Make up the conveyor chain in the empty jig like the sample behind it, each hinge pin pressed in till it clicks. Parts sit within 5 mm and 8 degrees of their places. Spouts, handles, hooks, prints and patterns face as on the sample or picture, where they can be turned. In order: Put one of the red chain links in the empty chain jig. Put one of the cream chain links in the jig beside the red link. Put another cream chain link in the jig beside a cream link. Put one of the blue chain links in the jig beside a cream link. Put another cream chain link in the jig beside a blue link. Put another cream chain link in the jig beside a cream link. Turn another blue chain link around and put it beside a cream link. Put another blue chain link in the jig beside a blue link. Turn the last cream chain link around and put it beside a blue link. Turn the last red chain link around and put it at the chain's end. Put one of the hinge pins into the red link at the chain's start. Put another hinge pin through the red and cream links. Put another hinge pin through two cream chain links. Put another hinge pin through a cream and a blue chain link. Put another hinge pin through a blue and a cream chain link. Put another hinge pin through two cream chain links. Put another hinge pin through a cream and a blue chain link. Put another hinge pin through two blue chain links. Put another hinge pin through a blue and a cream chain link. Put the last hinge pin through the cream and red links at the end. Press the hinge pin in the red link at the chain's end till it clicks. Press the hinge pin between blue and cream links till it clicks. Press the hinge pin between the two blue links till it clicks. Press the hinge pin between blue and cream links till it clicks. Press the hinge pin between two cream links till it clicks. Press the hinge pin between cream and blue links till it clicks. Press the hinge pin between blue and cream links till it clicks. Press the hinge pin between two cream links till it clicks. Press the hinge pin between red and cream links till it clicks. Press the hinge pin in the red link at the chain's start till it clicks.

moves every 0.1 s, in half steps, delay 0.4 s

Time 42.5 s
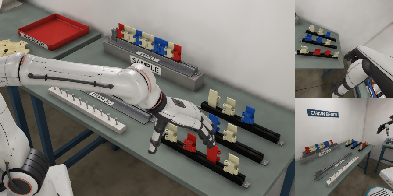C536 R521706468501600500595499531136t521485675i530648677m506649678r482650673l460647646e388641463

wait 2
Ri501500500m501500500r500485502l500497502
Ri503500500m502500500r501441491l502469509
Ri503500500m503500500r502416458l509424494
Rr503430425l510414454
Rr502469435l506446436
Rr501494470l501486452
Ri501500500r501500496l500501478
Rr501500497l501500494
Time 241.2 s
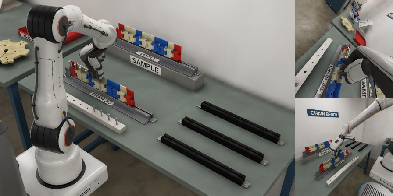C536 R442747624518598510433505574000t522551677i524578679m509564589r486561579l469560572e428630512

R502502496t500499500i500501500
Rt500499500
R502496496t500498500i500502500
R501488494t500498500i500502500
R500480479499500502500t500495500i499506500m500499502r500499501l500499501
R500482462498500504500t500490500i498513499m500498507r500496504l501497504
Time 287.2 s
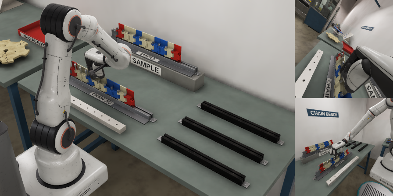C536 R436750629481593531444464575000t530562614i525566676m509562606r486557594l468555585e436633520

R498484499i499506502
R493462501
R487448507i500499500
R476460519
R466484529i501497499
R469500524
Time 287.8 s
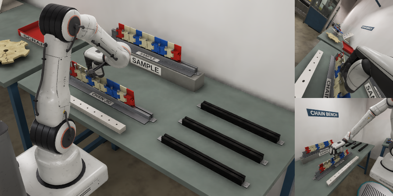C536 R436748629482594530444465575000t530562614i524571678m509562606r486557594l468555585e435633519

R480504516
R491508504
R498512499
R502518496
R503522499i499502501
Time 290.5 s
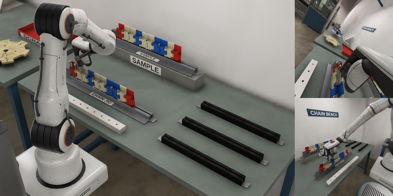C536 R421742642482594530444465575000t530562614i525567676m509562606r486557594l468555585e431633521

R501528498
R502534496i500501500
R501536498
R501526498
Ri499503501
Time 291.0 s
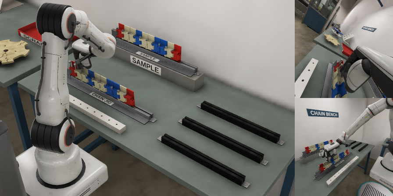C536 R421747642482593531444464575000t530562614i524567677m509562606r486557594l468555585e432634525

hold
Ri499504501
R500510496
R499498497i499504501
R498482499i499505502
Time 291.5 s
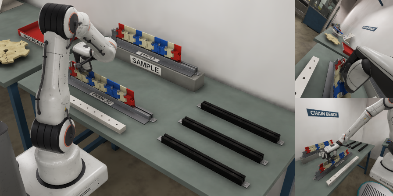C536 R421750643481593531444464575000t530562614i525566676m509562606r486557594l468555585e432635527

R495462502
R488446505i500502501
R477460517i500498500
R467482528
R469500524
R481502515
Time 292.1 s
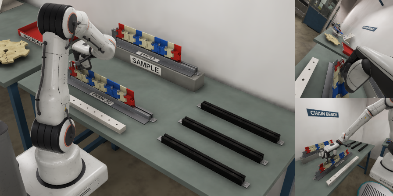C536 R421747643482594530444465575000t530562614i524570677m509562606r486557594l468555585e431634524

R494508503i500499500
R500512500
R501516498i500499500
R502520496
R502528496i500501500
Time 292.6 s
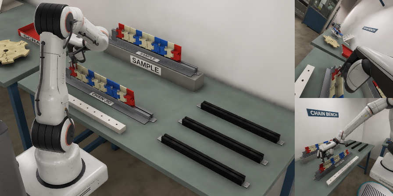C536 R414742648482594530444465575000t530562614i524568677m509562606r486557594l468555585e429634525

R501530498
R502534496
R502536496
R502528496i499504501
hold
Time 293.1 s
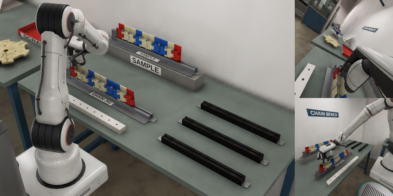C536 R413746649481593531444464575000t530562614i525566676m509562606r486557594l468555585e430635528

hold
R499498497i499505502
R498484499
R495464502i499506502
R491448504i500502501
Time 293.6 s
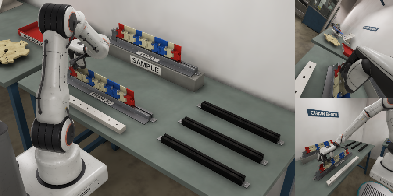C536 R414750649481593531444464575000t530562614i525565676m509562606r486557594l468555585e430637530

R480458512i500499500
R470482522
R473500522
R484504512
R495506502
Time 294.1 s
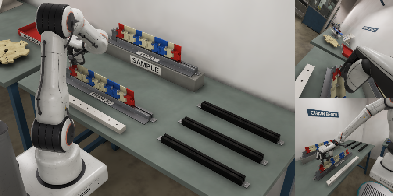C536 R413744650482594530444465575000t530562614i524570678m509562606r486557594l468555585e429635527

R499510497
R501518498
R500522500
R500526500
R500528500i500502501
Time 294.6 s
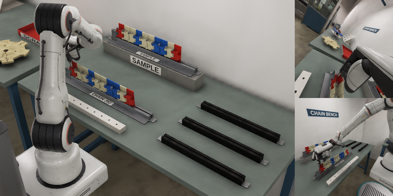C536 R407743655482594530444465575000t530562614i525566676m509562606r486557594l468555585e428636529

R500536500
R501536498i499503501
R501528498i499503501
hold
hold
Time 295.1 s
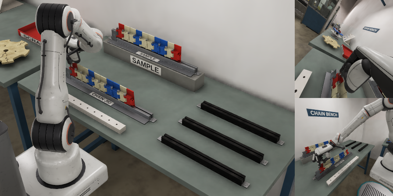C536 R407747655481593531444464575000t530562614i525566676m509562606r486557594l468555585e428638533

R502506496
R499498497
R496480495
R496456491
R498434478
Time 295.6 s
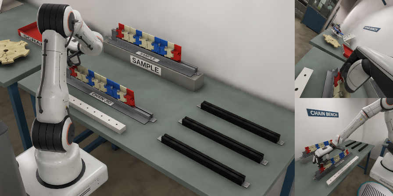C536 R407750655481593531444464575000t530562614i524569677m509562606r486557594l468555585e428638534

R499424463i500499500
R504418450
R508416439
R510420435
R508428439
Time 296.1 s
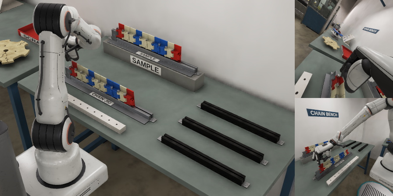C536 R406740652482593531444465575000t530562614i524569677m509562606r486557594l468555585e427635528

R508446452
R506464467
R504484484
hold
hold
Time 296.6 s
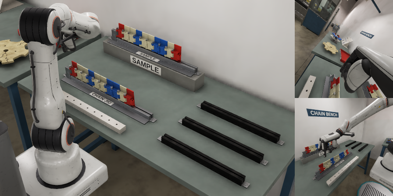C536 R408719637482593531444464575000t530562614i524568677m509562606r486557594l468555585e424629505

R501498498
hold
hold
hold
hold
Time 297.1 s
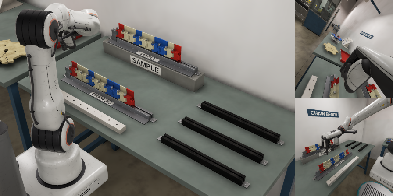C536 R408717634482594530444465575000t530562614i524568677m509562606r486557594l468555585e423628500

hold
Rt500501503i500504501m500500501
Rt498498525i498524506m499501516r500498507l501499501
Rt495474554i500548506m498514544r499503537l501496520
Rt493441557i502560501m497555565r497540572l498514554
Rt494428534i505548497m498582552r496580569l491560565
R502496496t497452509i503535494m499570524r498579538l491588539
Rt499477498i504521495m500533504r500553506l493574505
Rt499491498m500511499r500523497l500533493
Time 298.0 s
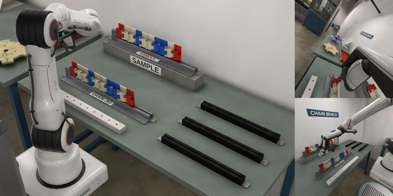C536 R408717634482594530444465575013t527551656i523602683m507568639r486555619l469551598e423628500

Rl501510495
Rr500504499l501505497
Rm500501500
hold
hold
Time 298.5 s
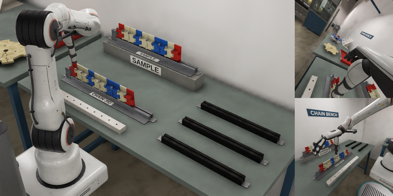C536 R408716634482594530444465575136t521486676i529648677m506647678r482647673l460643648e423628500

Rl500499501
hold
Rl499500500
Rl500501500
hold
hold
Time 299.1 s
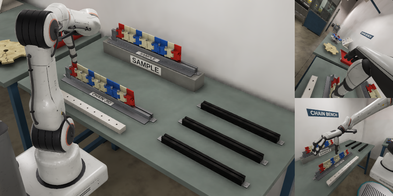C536 R408716634482594530444465575136t521484675i530648677m506649678r482650673l460647646e423628500

hold
hold
hold
hold
hold
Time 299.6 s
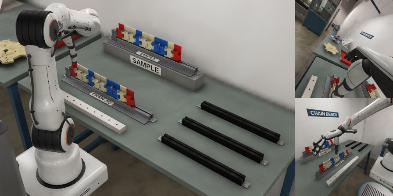C536 R408716634482594530444465575136t521484675i530648677m506649678r482650673l460647646e423628500

hold
hold
hold
hold
hold
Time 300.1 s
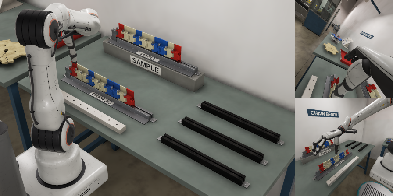C536 R408716634482594530444465575136t521484675i530648677m506649678r482650673l460647646e423628500

done
